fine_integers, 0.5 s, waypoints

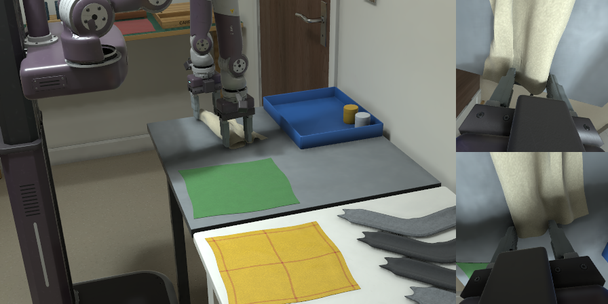R 424 -96 23, 1 0 -100, 99 15 1, 57. L 390 134 22, 1 0 -100, -99 -15 -1, 57. Base. Camera 21 -1671 766, 21 88 -43, 97 -25 -5
42435,-9610,2255,20412,23857,109,5689,39012,13380,2150,-23765,20481,-71,5668,0,0,0

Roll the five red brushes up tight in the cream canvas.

42240,-9668,1539,20399,23870,113,5689,38899,13359,1413,-23864,20379,-61,5668,2,1,0
